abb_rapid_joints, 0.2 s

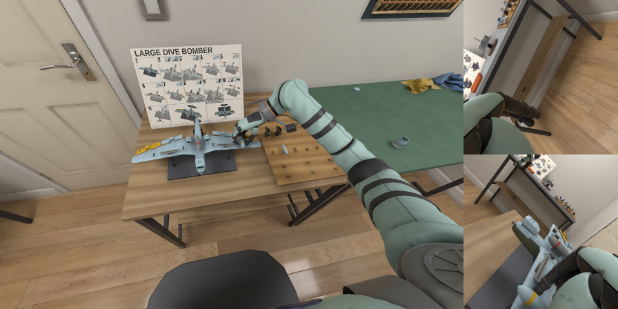R joints 50 43 -25 96 123 -96 -16, 491 -121 931, -2 18 -98, 2 98 18, 17, tips 13 17 104, 13 57 105, 5 37 56. L joints -67 67 51 138 81 -109 129, 147 556 903, -21 -1 -98, -15 -99 5, 81, tips 13 10 103, 18 -89 104, 3 -90 105. Torso joints 223. Base. Camera 148 -14 1338, 58 -13 -80, -18 -98 3
T_ROB_R: MoveAbsJ [50.0,43.2,-24.5,95.6,123.2,-96.1,-16.0], vmax, fine, tool0;
T_ROB_R: g_MoveTo 16.8;
T_ROB_R: Set_thumb [12.6,17.4,104.2];
T_ROB_R: Set_index [12.6,57.0,104.9];
T_ROB_R: Set_middle [5.3,36.6,56.4];
T_ROB_L: MoveAbsJ [-66.8,66.8,50.5,138.2,80.6,-108.9,129.4], vmax, fine, tool0;
T_ROB_L: g_MoveTo 80.6;
T_ROB_L: Set_thumb [12.7,10.3,103.3];
T_ROB_L: Set_index [17.8,-89.1,104.3];
T_ROB_L: Set_middle [3.4,-89.5,105.2];
Set_torso [222.7];
Set_base [0.0,0.0,0.0];

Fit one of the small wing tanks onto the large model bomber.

T_ROB_R: g_MoveTo 22.6;
T_ROB_R: Set_thumb [12.6,12.9,104.1];
T_ROB_R: Set_index [12.4,58.8,104.9];
T_ROB_R: Set_middle [5.3,36.6,61.3];
